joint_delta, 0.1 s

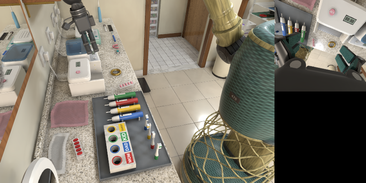R joints 150 8 -8 82 -1 -79 -8, 765 -358 1036, -20 7 -98, -3 -100 -6, 112. Torso joints 445. Camera 826 460 1428, -25 -73 -63, -95 32 1

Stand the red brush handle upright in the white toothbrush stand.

R455519577500477440581500 T501
